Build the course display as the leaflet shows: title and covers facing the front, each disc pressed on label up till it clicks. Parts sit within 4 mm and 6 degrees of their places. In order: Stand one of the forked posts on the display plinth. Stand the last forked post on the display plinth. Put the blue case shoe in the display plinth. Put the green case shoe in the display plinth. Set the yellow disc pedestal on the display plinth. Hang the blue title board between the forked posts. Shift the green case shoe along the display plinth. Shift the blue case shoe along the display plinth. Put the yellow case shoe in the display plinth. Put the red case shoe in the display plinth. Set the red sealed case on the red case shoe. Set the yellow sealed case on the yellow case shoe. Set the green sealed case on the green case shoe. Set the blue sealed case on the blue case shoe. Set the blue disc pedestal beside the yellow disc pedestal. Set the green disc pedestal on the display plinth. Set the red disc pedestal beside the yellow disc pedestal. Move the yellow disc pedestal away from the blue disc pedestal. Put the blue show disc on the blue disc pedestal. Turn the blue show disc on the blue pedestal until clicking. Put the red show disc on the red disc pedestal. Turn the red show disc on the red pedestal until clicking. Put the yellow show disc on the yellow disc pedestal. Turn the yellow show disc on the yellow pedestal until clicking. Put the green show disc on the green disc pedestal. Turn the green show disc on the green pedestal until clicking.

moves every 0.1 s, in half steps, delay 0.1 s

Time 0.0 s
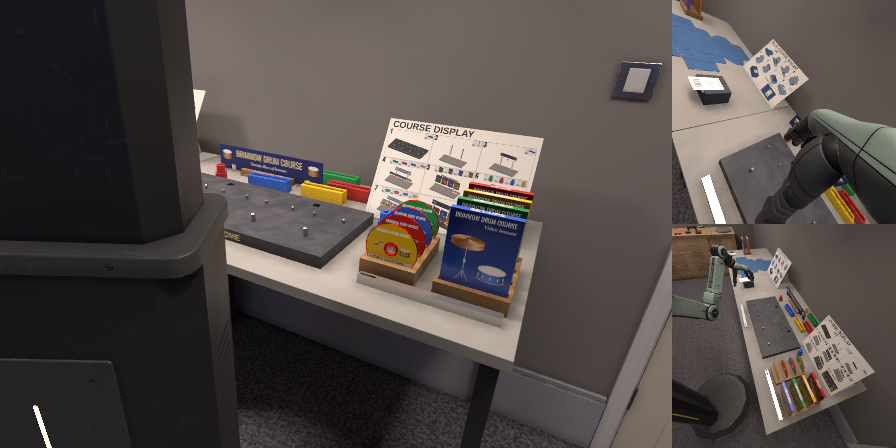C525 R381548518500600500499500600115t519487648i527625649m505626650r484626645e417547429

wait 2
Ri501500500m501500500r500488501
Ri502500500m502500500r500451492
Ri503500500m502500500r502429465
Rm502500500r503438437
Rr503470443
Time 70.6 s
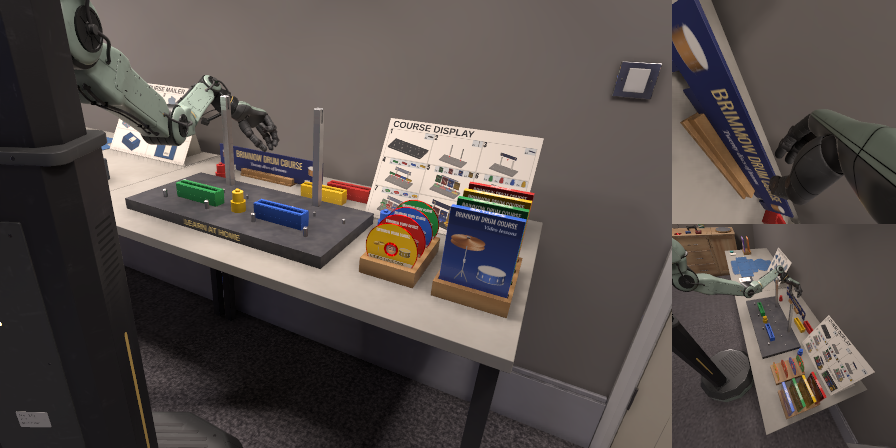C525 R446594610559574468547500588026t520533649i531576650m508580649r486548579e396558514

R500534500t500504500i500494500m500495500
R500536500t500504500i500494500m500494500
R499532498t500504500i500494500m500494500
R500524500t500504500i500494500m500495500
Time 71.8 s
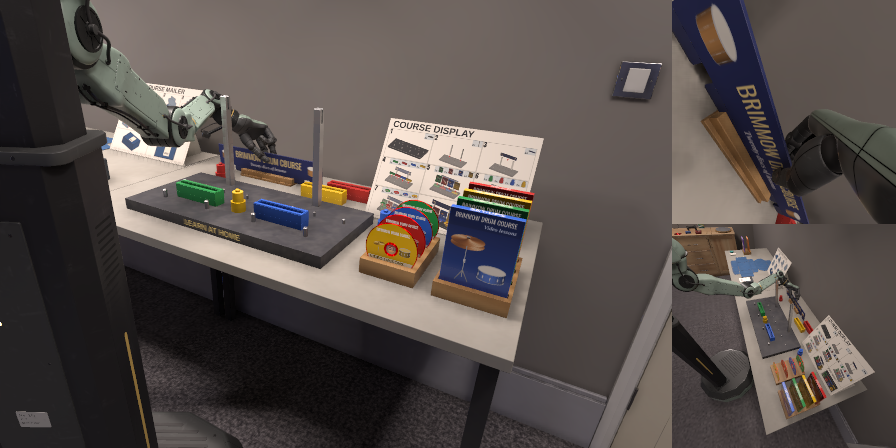C525 R446604610559574468547500588000t520544648i531563651m508563648r486548578e396559513

Rt502521492i496485494r500500497
R499490498r500500497e500492500
R499474498r500501497e500476500
R500460500e500460500
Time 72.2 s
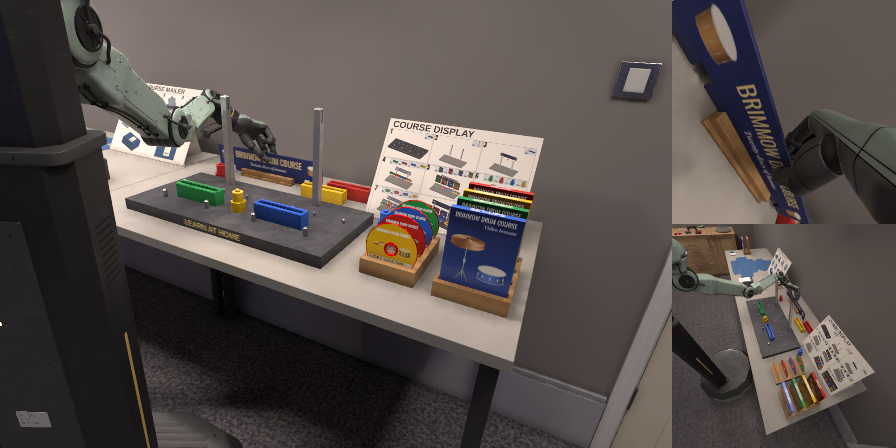C525 R446603610559574469547500588000t520544648i531563651m508563648r486548573e396557513

R500450500r500501497e501456502
R500448500e500458500
R500452500m499491496r500501497e500460500
R499460498e500460500
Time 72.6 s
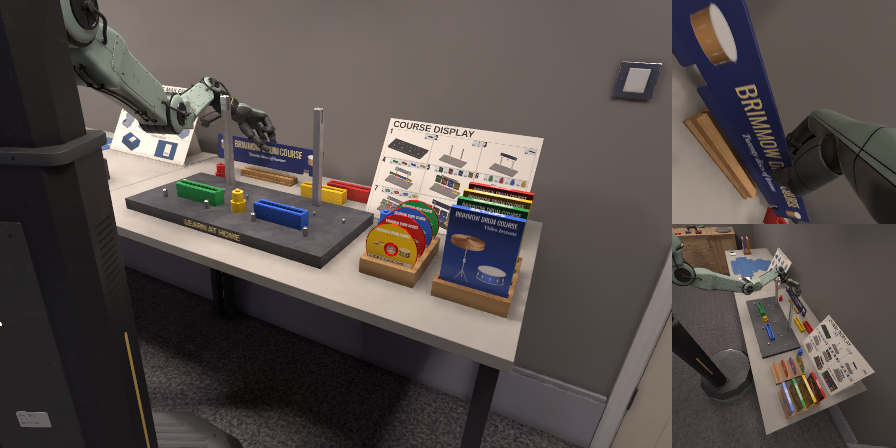C525 R446592610559574469547500588000t519544648i531562650m508564649r486550570e396548513

R499458498e500458500
R500456500r500502499e500456500
R500458500e501456502
R500470500e500458500
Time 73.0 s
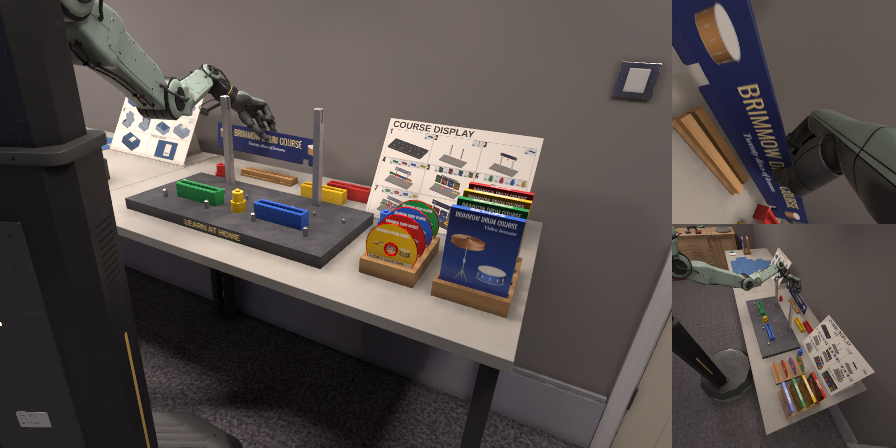C525 R446583610559574469547500588000t519544648i531562650m507564649r486551568e396539513

R500486500e500474500
hold
hold
hold
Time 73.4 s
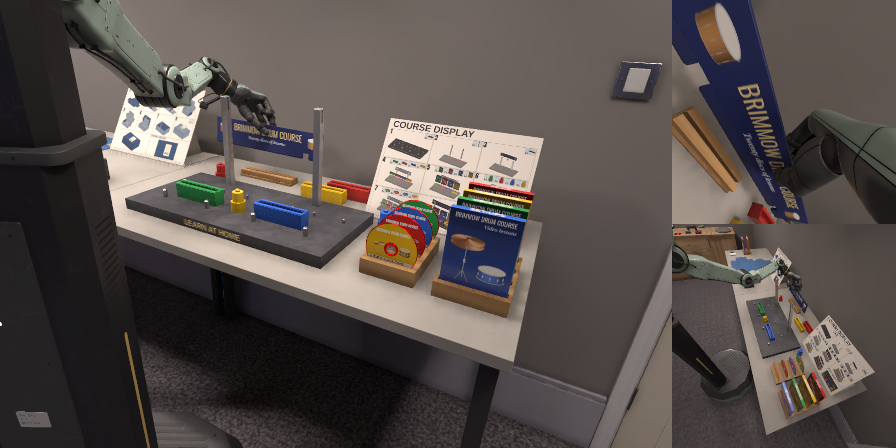C525 R446580610559574468547500588000t519544648i531562650m507564649r486552568e396535513

hold
R501486493
R504474485
R508456474496502500500
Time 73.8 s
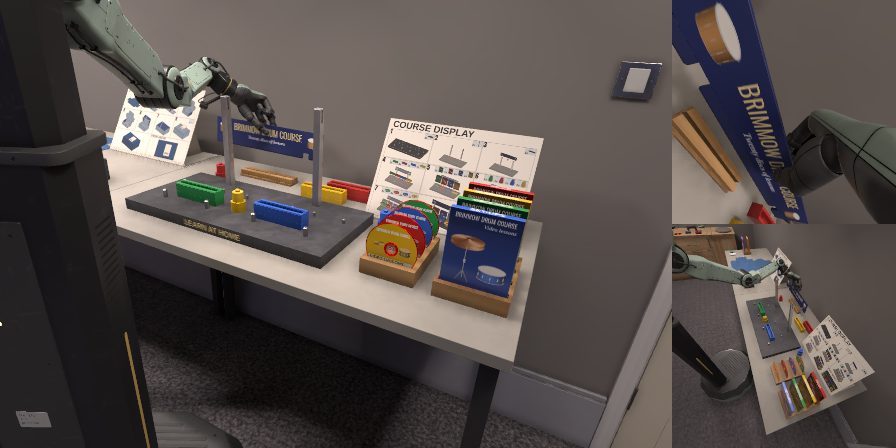C525 R447578609559574469547500588000t519544648i531562650m507564649r486552568e397538512

R513436465
R517414455496502500500
R521402444494504501500
R522396442496504502500
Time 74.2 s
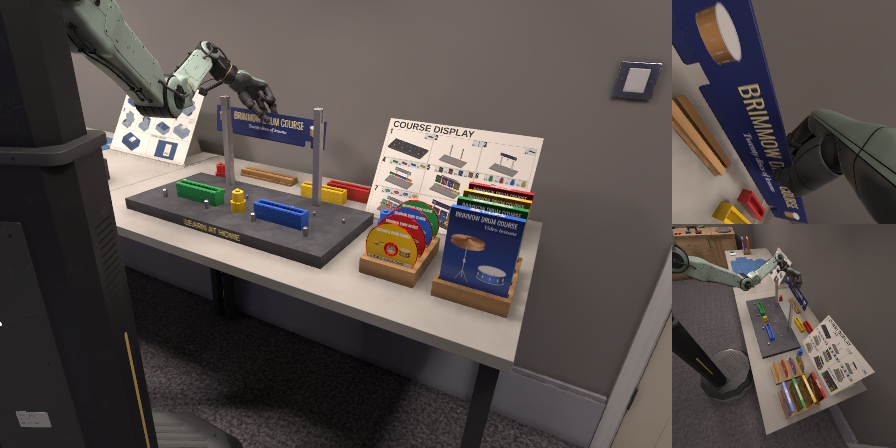C525 R450563600559573466547502588000t519544648i531562650m507564649r486552568e398542509

R521394440501502502500
R522396437501500502500
R522400433501500502500
R518408424503502501500
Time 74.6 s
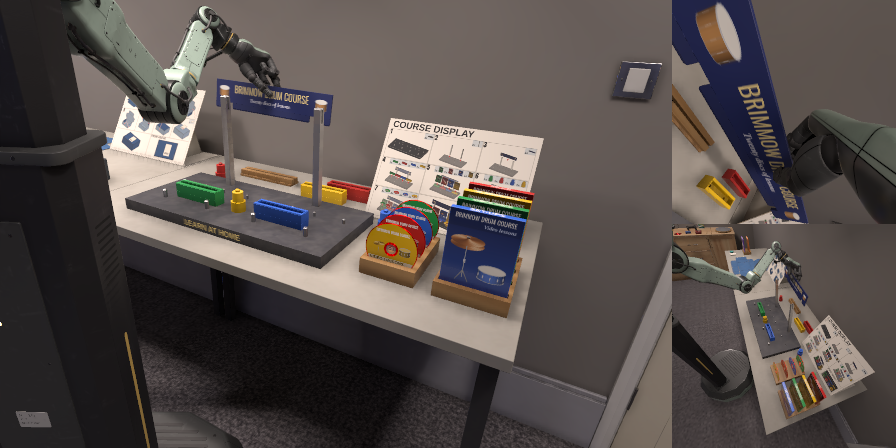C525 R454541587558575468547502588000t519544648i531562650m507564649r486552568e402544507

R513422415503502501500
R510444407t504521492i496486494
R506464403497500499500
R502482409497502497500
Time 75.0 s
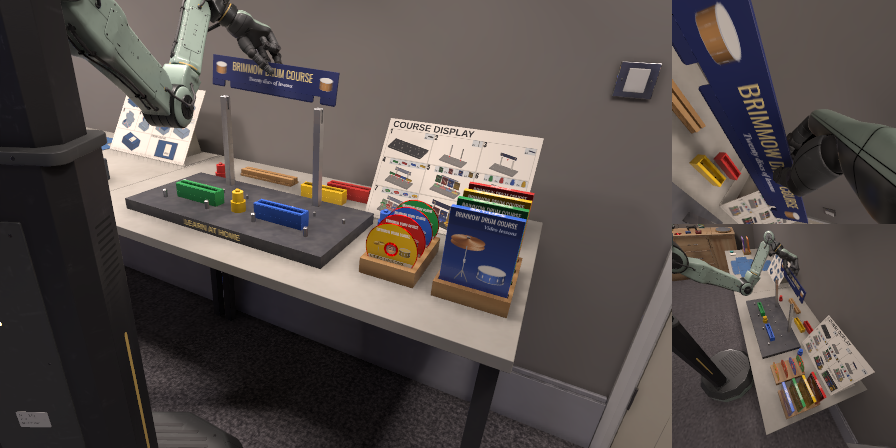C525 R457526568558576470547499588000t519544648i531562650m507564649r486552568e404548503

R500492423497502497500
R500500443
R500506462497502499500
R501508482
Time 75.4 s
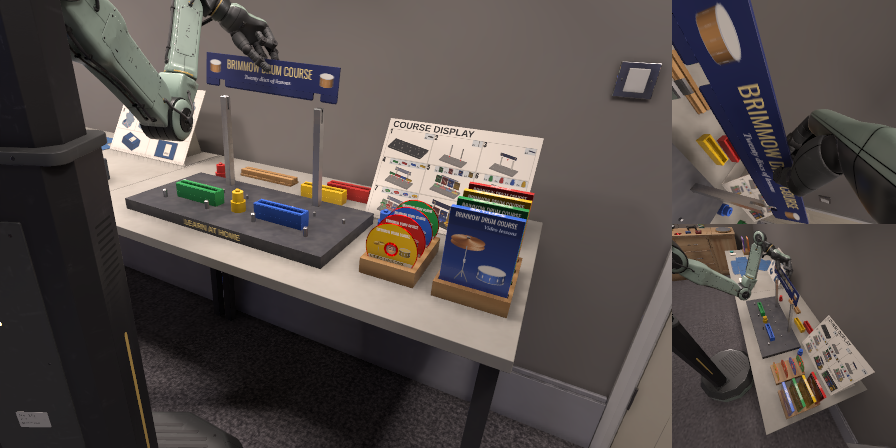C525 R457525552559575470546499589000t519544648i531562650m507564649r486552568e404553498

R499510494
hold
hold
hold
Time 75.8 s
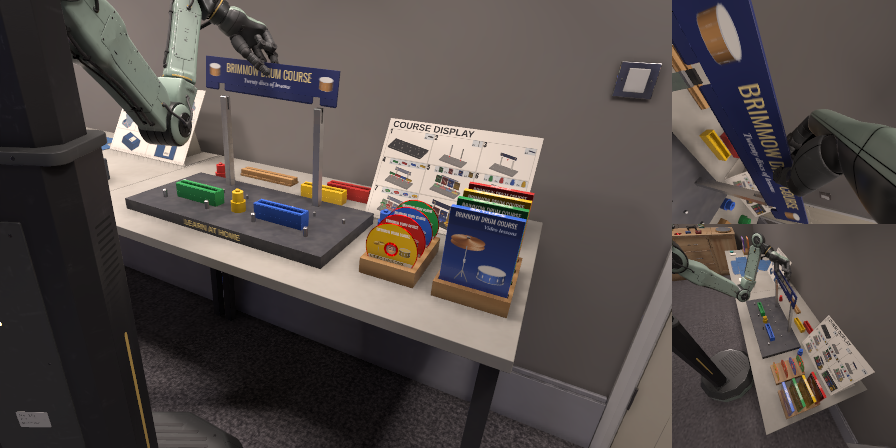C525 R457526551559575469547500588000t519544648i531562650m507564649r486552568e404554497

hold
hold
R501500502501500497500
R501500502505500496500
R499500503506498495500
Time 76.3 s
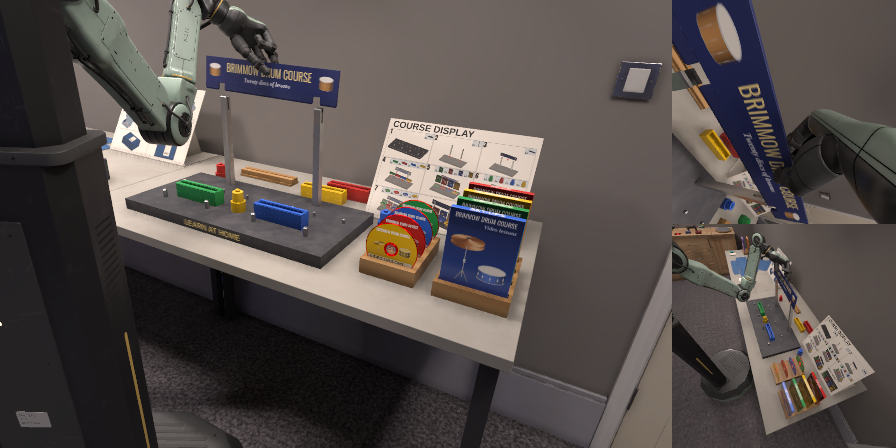C525 R457526551560574469547499588000t519544648i531562650m507564649r486552568e404555497

R499500503506498495500
R501500502507500492500
R501502502506500495500
R500514500503500497500
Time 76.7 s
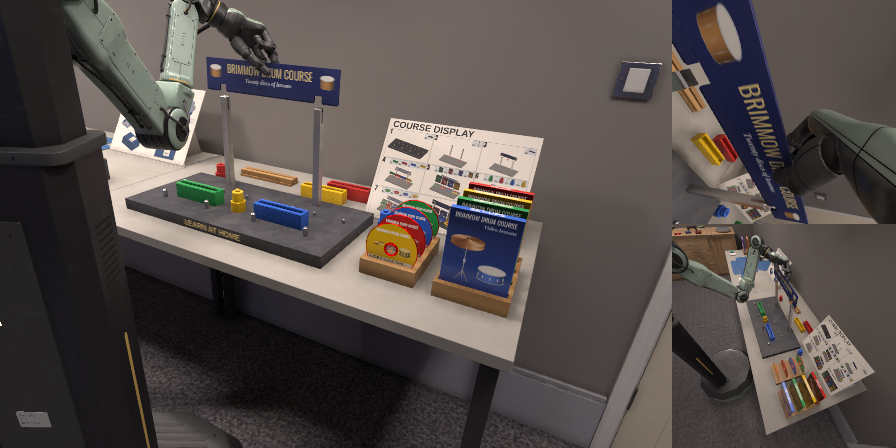C525 R457526552563573474546492588000t519544648i531562650m507564649r486552568e402557494

R502528499
R502530499
R500526500
R500520500
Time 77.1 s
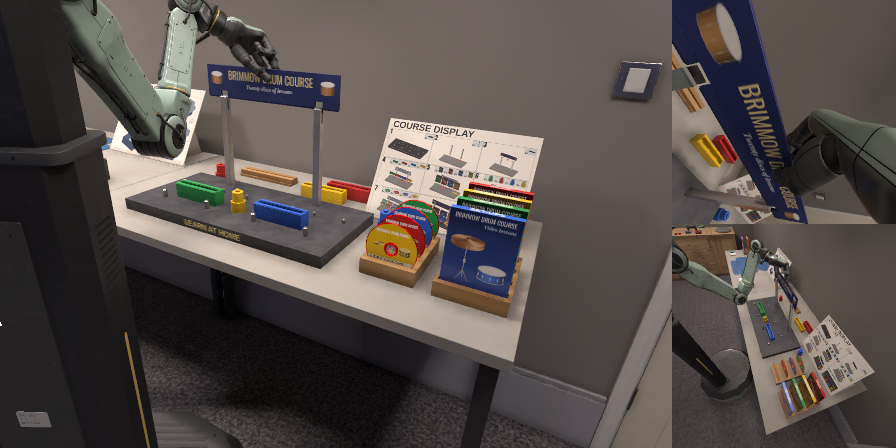C525 R457532552564572474546491588000t519544648i531562650m507564649r486552568e402561490

R500516500
R499516498
R499516498
hold
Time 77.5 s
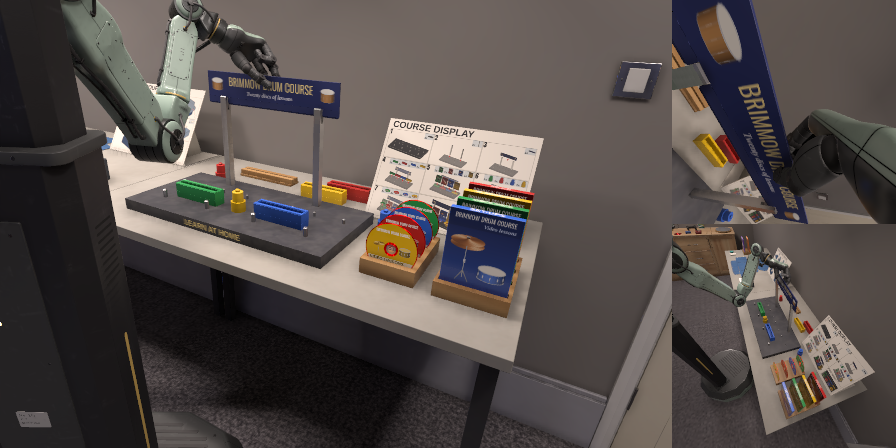C525 R457536552564572474546491588000t519544648i531562650m507564649r486552568e401563487

R500502500
hold
hold
R498510501503498501500
R498518501
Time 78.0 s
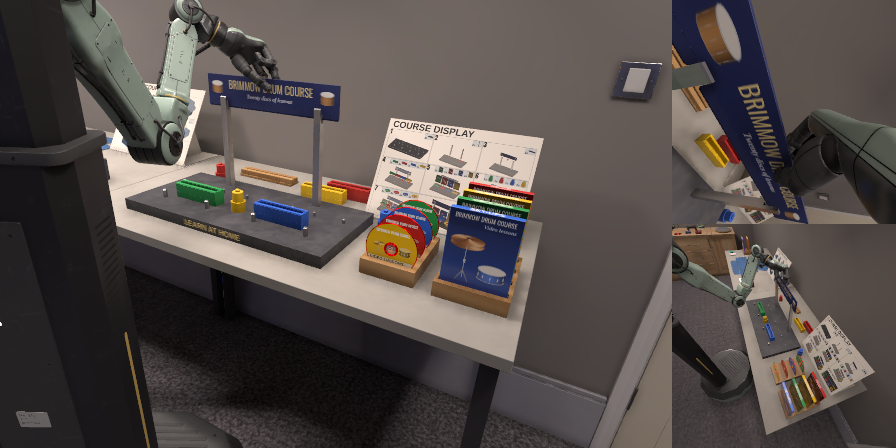C525 R457537552564572474546491588000t519544648i531562650m507564649r486552568e401564486

R499522498
R499524498
R500524500
R500522500
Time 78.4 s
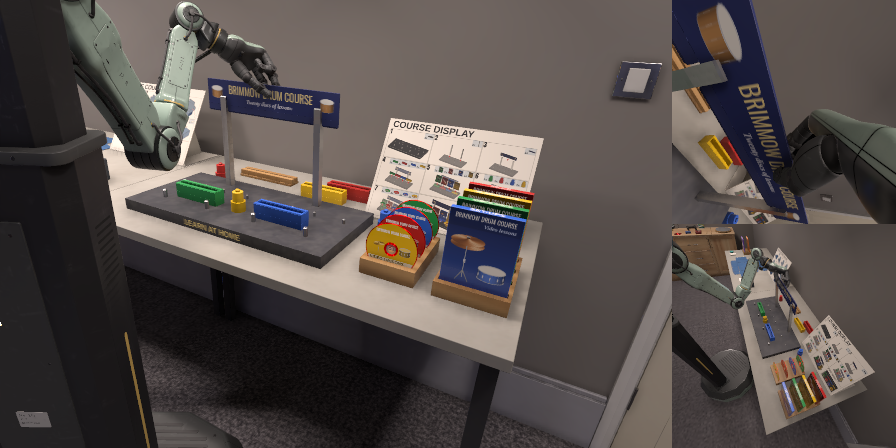C525 R457542552564573475546490588000t519544648i531562650m507564649r486552568e401566482

hold
R500504500
hold
hold
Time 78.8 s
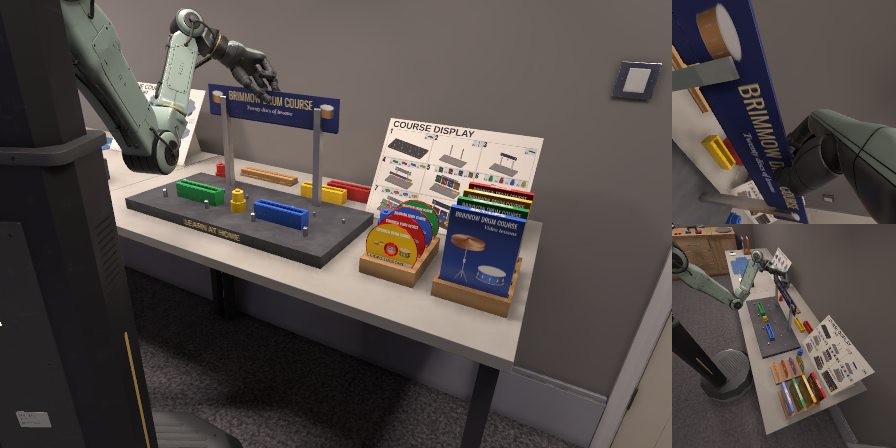C525 R457544552564573475546490588000t519544648i531562650m507564649r486552568e400567481

Rt504516495i497489496m500493497
R500500500t501505499i499496499m500498499
R500498500t500499500i500501500m500501500
R500498500
R500496500i500501500m500501500
R500494500t500500499i500501500m500501500
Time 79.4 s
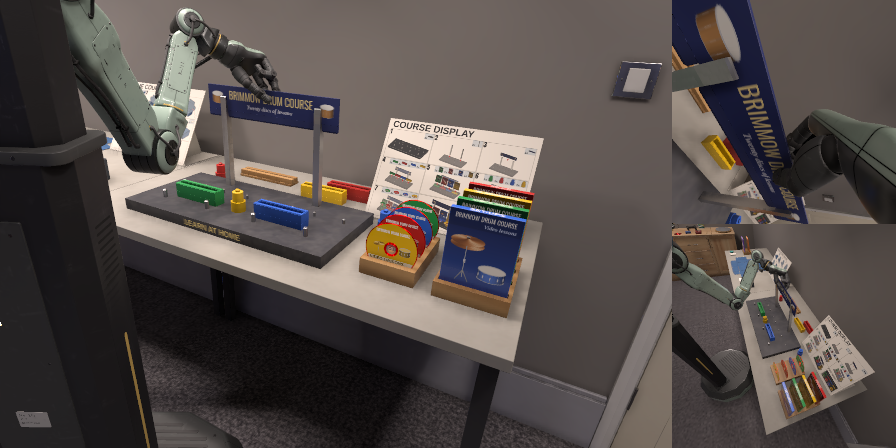C525 R457544552564573475546490588003t519542648i531563651m507565649r486552568e401567482

R500488500t500498500i500504500m500503500
R499482498t500493500i500509500m500508500r500498503
R500474500t500489500i500514500m500511500r500497507
R500466500t501488500i500515500m501512500r500497508
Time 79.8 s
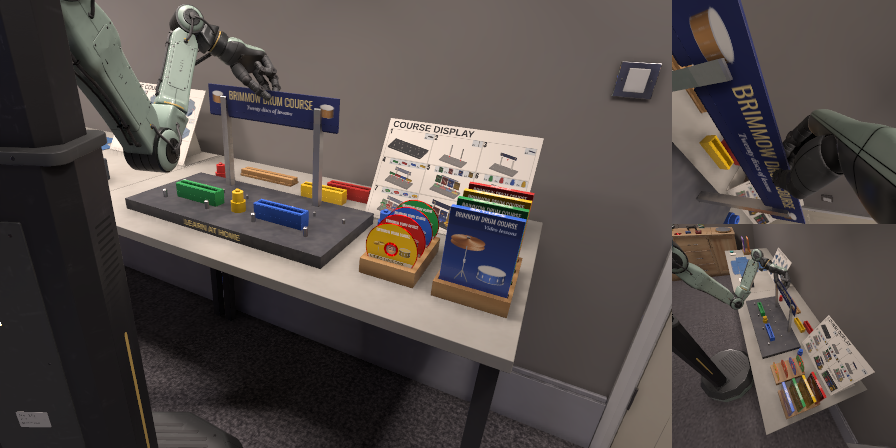C525 R457541552564573475546490588012t519538648i531569651m507570649r486551569e401565484

R497458499t501489500i500513499m501512500r500498508
R491456495504500500500t501489500i500511499m501512500
R474464486512502503500t500489500i500511499m500512500r500500503
R454478477522502505500t500491500i500509500m500509500r500500502
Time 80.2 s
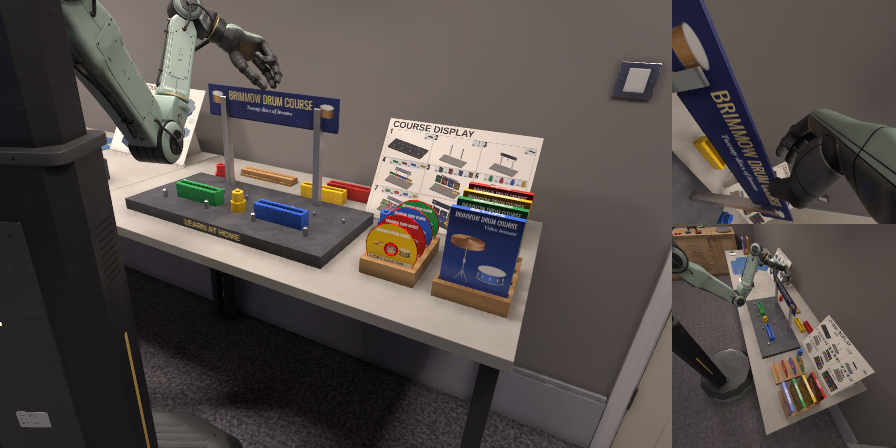C525 R456533551564574477546488588042t520525648i531585650m508586649r486548578e400562488

R437494469529502506500t500495500
R425508462533504509500t500499500
R425528462530504513500t500501500
R429550465525504517500
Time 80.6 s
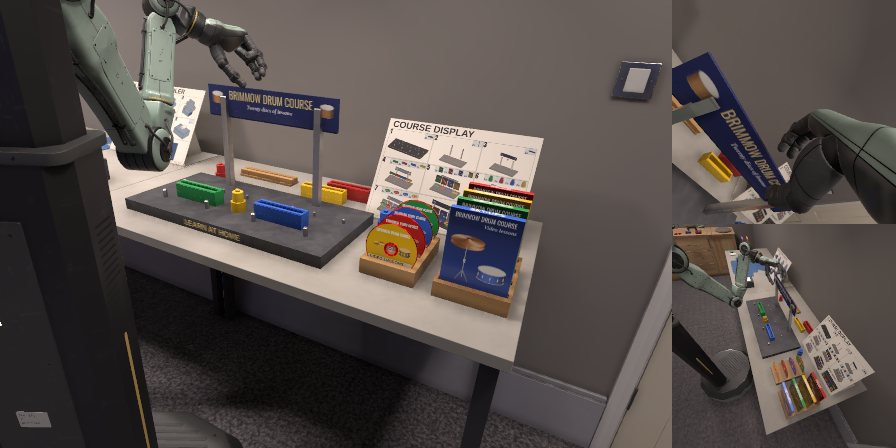C525 R441532545559581494548471582055t519518648i531592650m508593649r486548580e393569478

R436574470516504521500
R442590474508502523500
R449600480503500525500
R454604482499498527500
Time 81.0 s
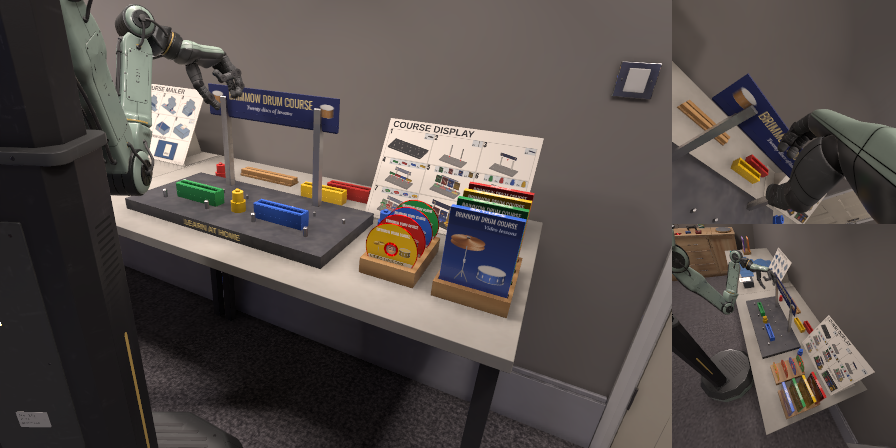C525 R427550539546589503554469578054t520519648i531592650m508593649r486548580e390577459

R459604484497496528500
R460604485496494528500
R463604486495490531500
R466602489495486533500
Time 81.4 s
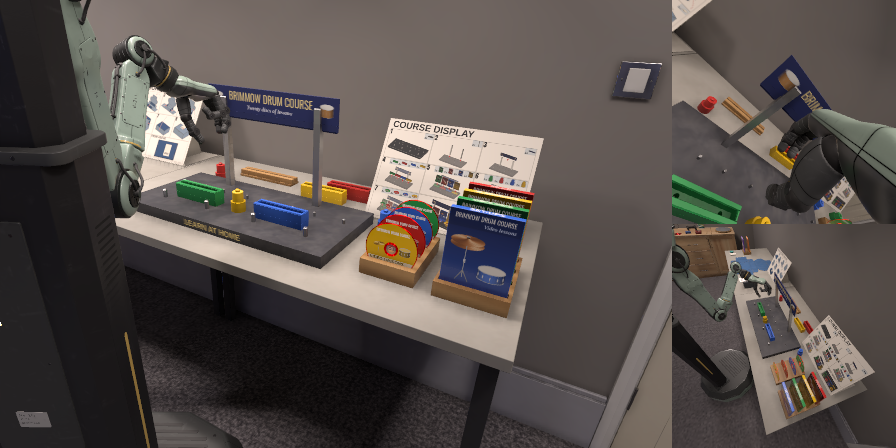C525 R416573536526596502557483581054t520519648i531592650m508593649r486548580e391581443

R472592491495484533500
R477580493496484530500
R483560497498488521500
R491542500499492512500
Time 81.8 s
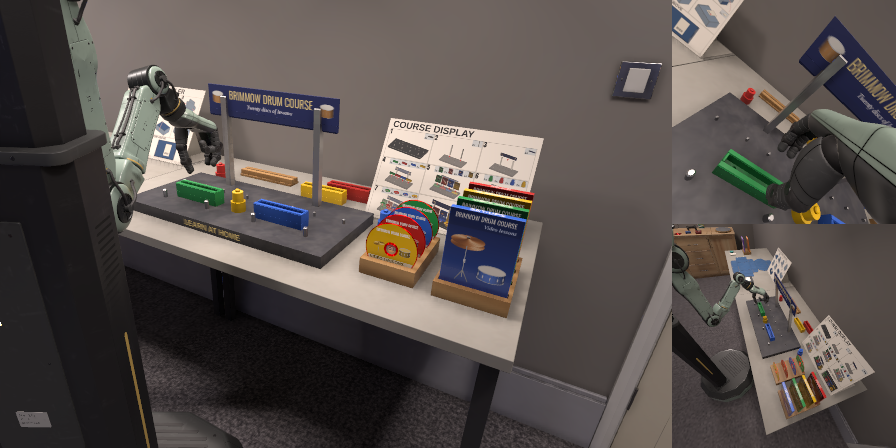C525 R409592534504600500549498587054t520519648i531592650m508593649r486548580e392582432

R496528500501496506500
R500518500
hold
R500500500500500500500
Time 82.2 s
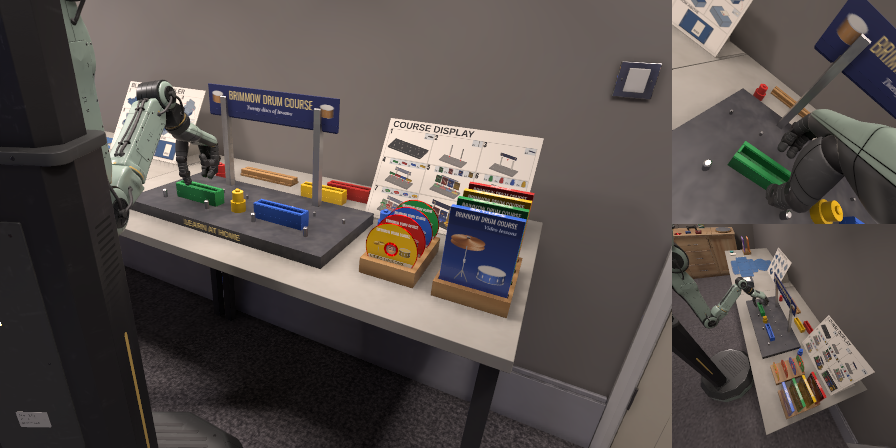C525 R408598534500600500547500588054t520519648i531592650m508593649r486548580e392582430

R500500500
hold
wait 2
R500512500t500503500i500497500m500497500
R500524500499500498500t500505500i500495500m500496500
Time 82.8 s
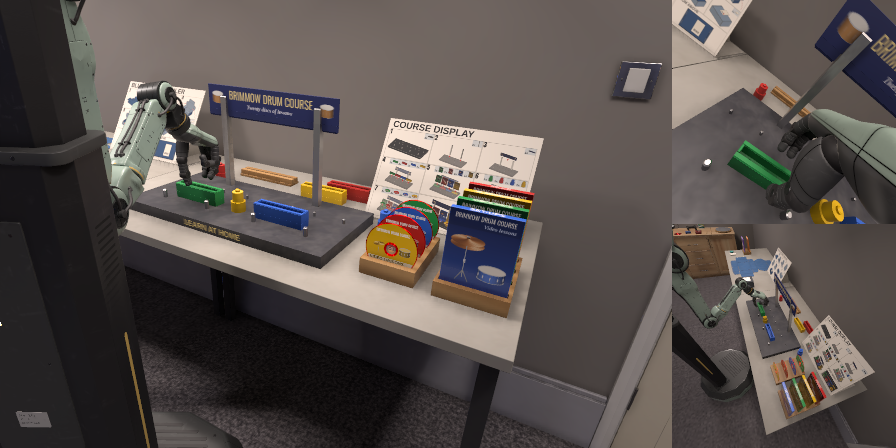C525 R408599534500600500547500588054t520520648i531592650m508592649r486548580e392582429

R498530501m500496500
R497530499t500504500i500495500m500496500
R499526498t500503500i500495500m500496500
R500520500t500503500i500495500m500496500
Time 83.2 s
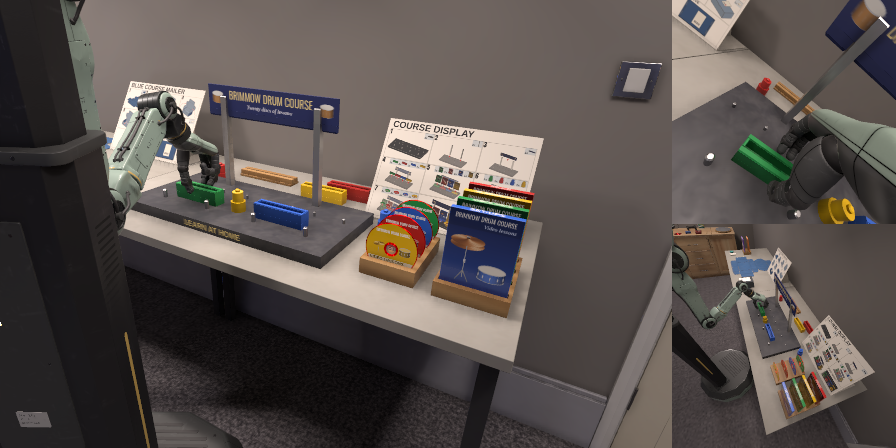C525 R408605534501600500547500588042t520525648i531586650m508587649r486548580e392582426

Rt500503500i500495500m500496500
R500502500t500503500i500495500m500496500
Rt500503500i500495500m500496500
Rt500503500i500495500m500496500
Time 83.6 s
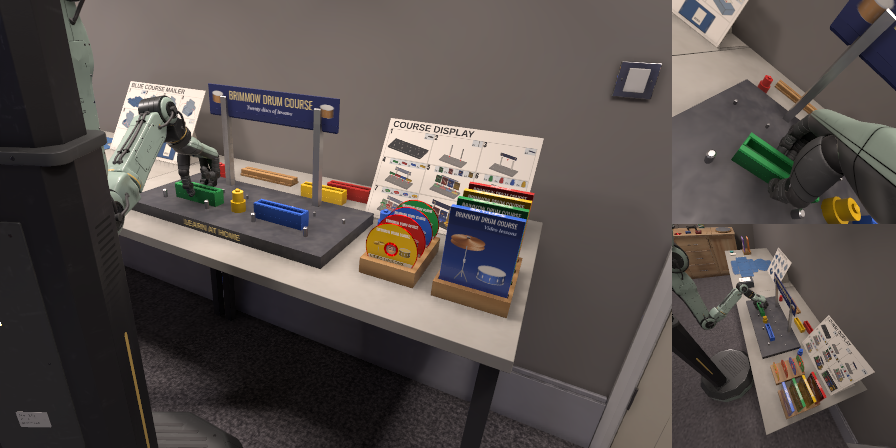C525 R408607534501600500547500588035t520527648i531580650m508582649r486548580e392582426

Rt500499500i500501500m500496500
Rm500499500
Rt500508499i499495499m500498499r500500499
Rt501517497i499491498m500495498r500500496
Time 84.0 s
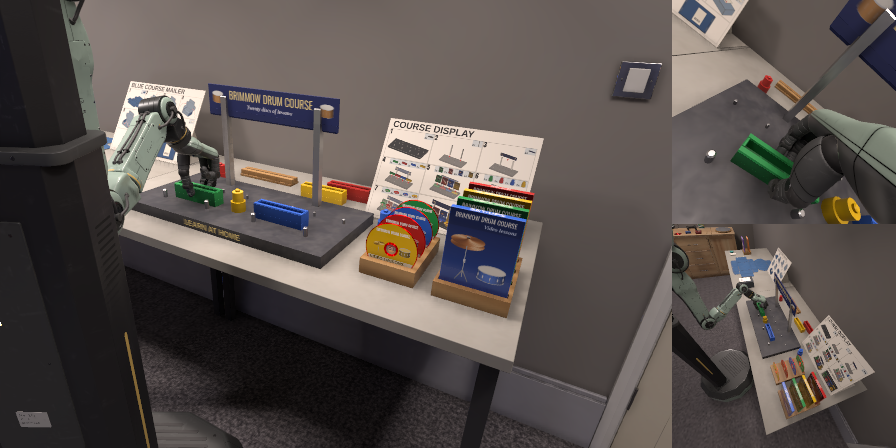C525 R408607534501600500547500588034t520527648i531580650m508580650r486548580e392582426

R500498500t502522495i499488497m500492497
R498484505r500500496
R495468513t502520495i499488497m499490497r500500497
R486460533i498488497r500500497
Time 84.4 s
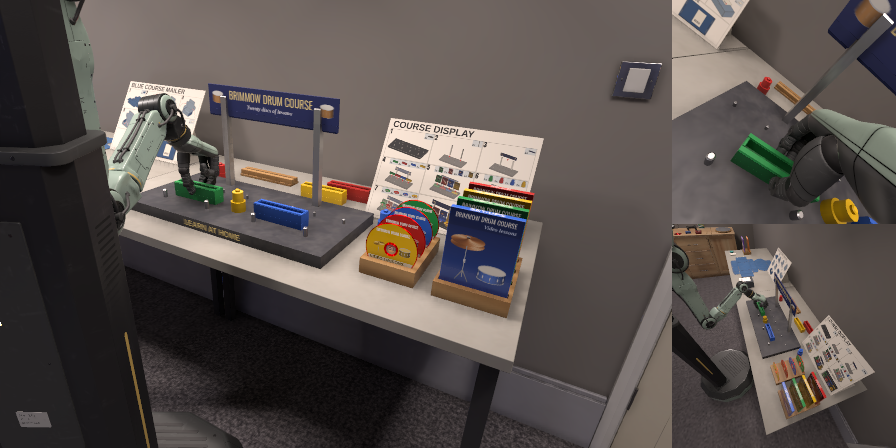C525 R408603535501600500547500588031t520530648i531579650m509580649r486548575e392582428

R477460555r500501497
R470470573500500500500r500501497
R467484581
R465500582m500491497r500501497
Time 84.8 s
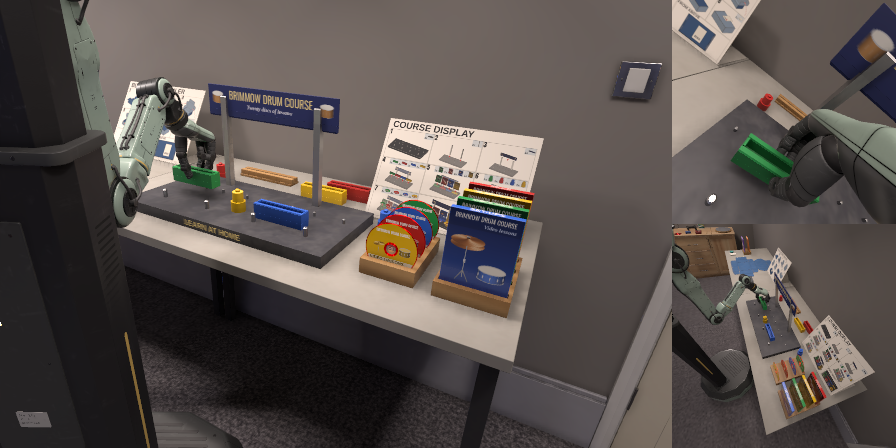C525 R402597550501600500547500588031t520529648i531578650m508579650r486549571e392581445

R466510575501500502500
R475514556
R484516536r500501498
R492514517
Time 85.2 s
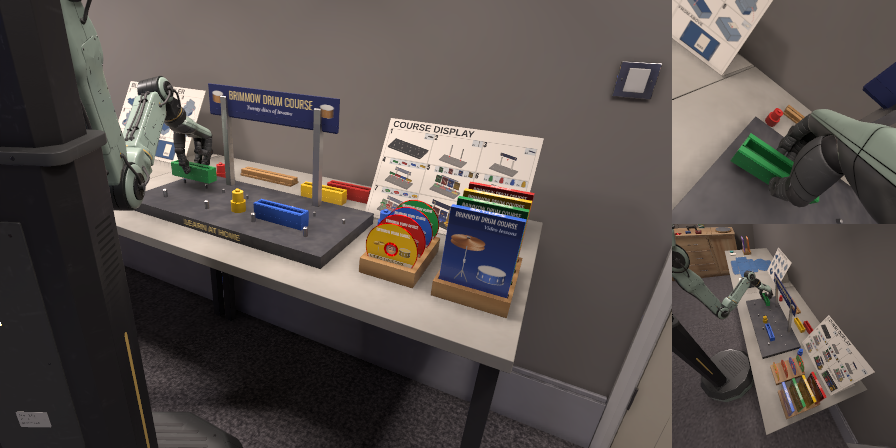C525 R396600563500600499547501588031t520529648i531578650m508579650r486550569e390578456

R497512503
hold
R501502497
hold
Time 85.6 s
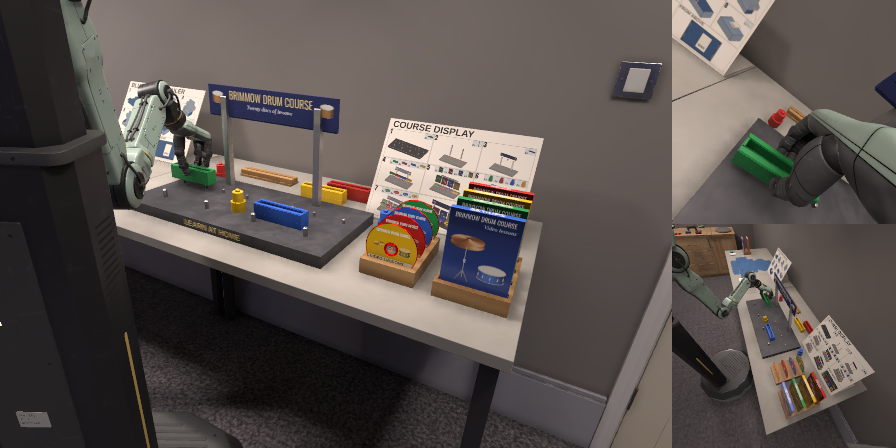C525 R396602563500600500547500588031t520529648i531578650m508579650r486551568e390579455

hold
hold
R502502504500502500500
R503504505499506498500
R503510505
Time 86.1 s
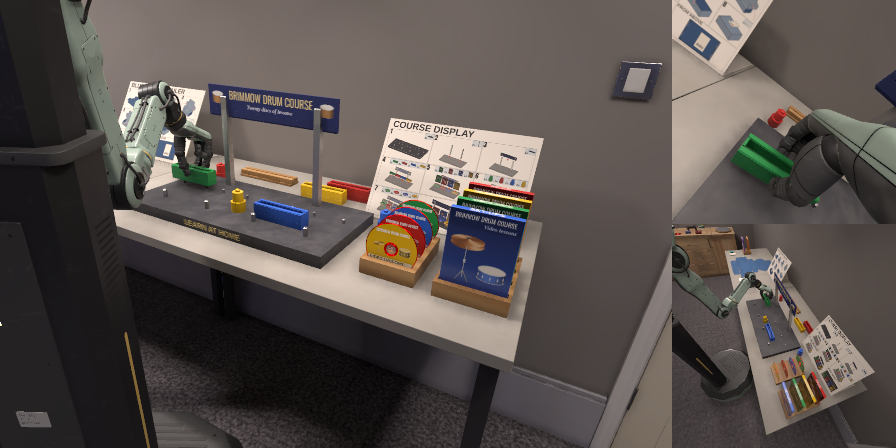C525 R396602564500600500549500587031t520529648i531578650m508579650r486551568e390578456

R501516502
R502520499
R500520500
R499512498
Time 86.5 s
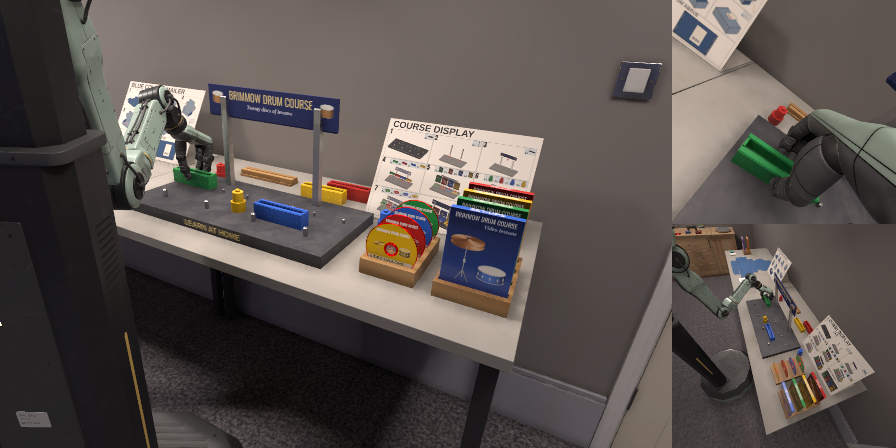C525 R396606564501600499550500587031t520529648i531578650m508579650r486551568e390579455

hold
R500502500
hold
Rt502516497i499491498m499493498r500501500
Rt500505499i500497499m500498499r500501500
R500500500t500499500i500501500m500501500r500499500
R500498500r500499500
Rt500499500i500501500m500501500
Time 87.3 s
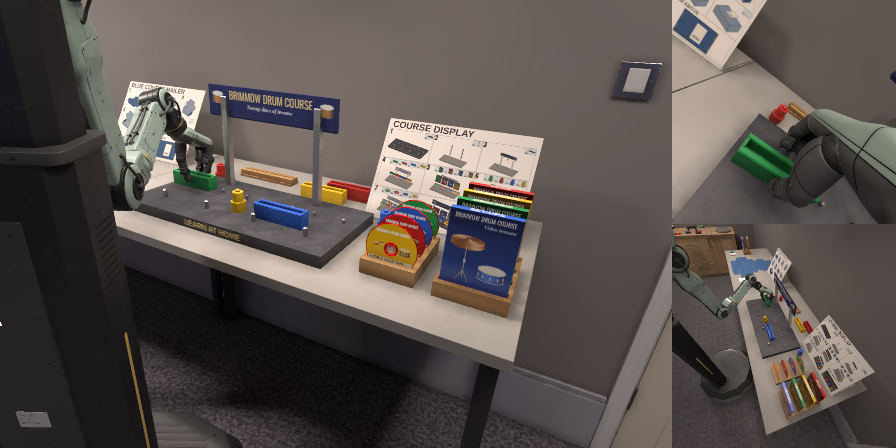C525 R396606564501600500549500587034t519527649i531580650m508581650r486551568e390579455

Ri500501500m500501500
R500494500t500498500i500503500m500503500
R500486500t500494500i500508500m500507500r500499503
R500480500t500491500i500511500m500510500r500499506
R500472500t500493500i500510500m500509500r500499506
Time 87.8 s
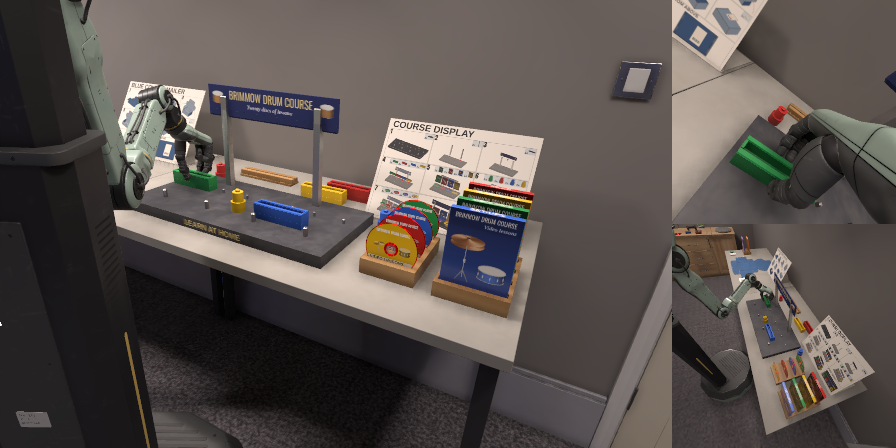C525 R396604564501600500549500587046t519522649i531587650m508587650r486550570e390578456

R503464497t500497500r500499507
R510458478r500499506
R519456456t500501500r500499505
R533456434
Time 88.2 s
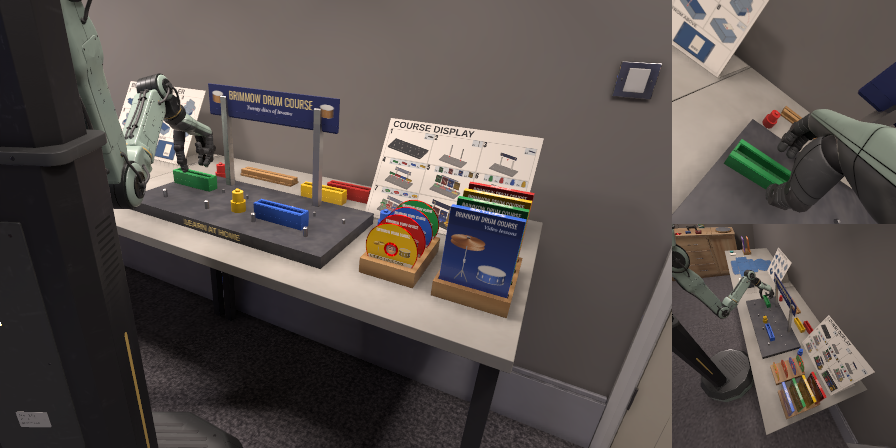C525 R399595559501600500549500587055t519519649i531593650m508593650r486548578e391579455

R546456419500498500500
R564468413r500500501
R578482416
R590496423
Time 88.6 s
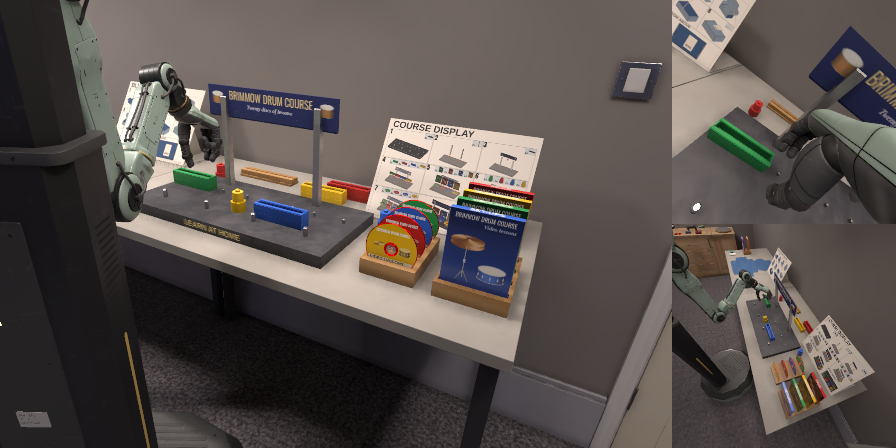C525 R412588541500600501549499587054t519519649i531593650m508593650r486548580e393581443

R597508429
R597512433
R592512438
R591512440499500498500
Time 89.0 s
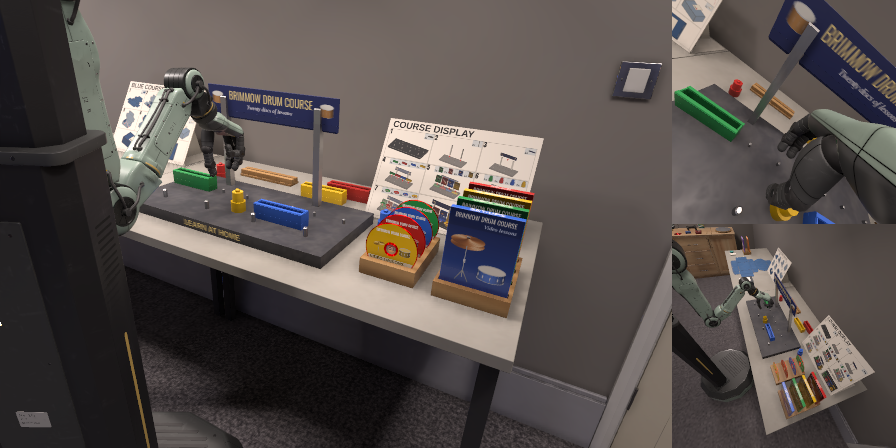C525 R432590526500600501548499588054t519519649i531593650m508593650r486548580e394582433

R589514439
R590512441499500498500
R590514441
R588514442497500499500
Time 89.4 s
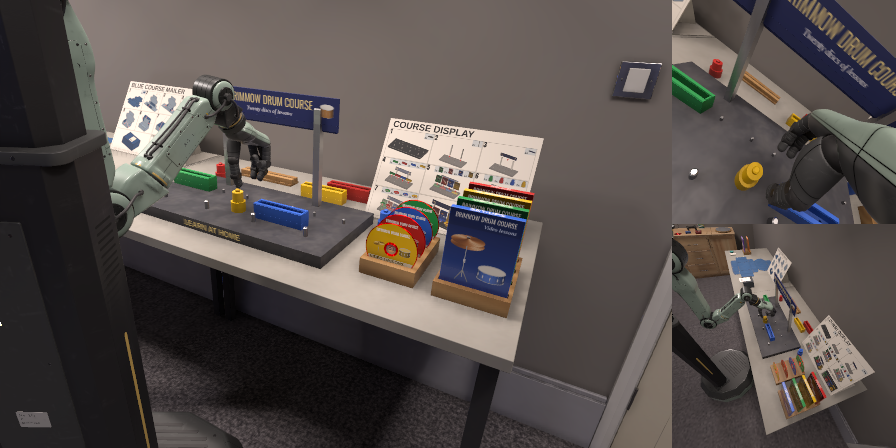C525 R452592513500600501548499588054t519519649i531593650m508593650r486548580e394582430

R583514446
R575514452499498498500
R556514463
R537514476
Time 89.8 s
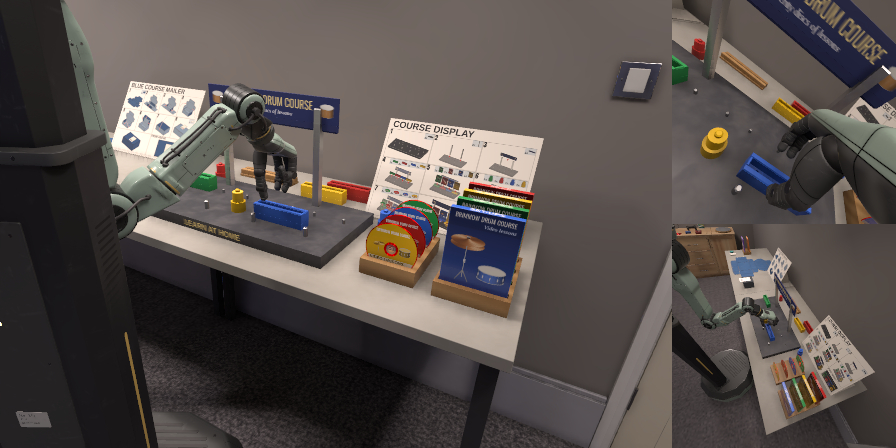C525 R468596502500600501547499588054t519519649i531593650m508593650r486548580e397582431

R519514489
R505512496
hold
R500502500
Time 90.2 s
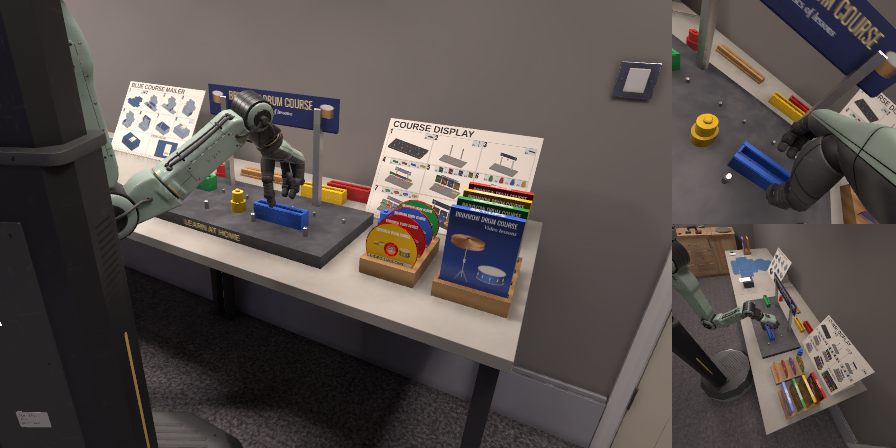C525 R470598501500600500547500588054t519519649i531593650m508593650r486548580e397582431

hold
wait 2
R499512498t500504500i500496500m500496500
R499524498500502500500t500505500i500494500m500495500
R499532498t500505500i500494500m500495500
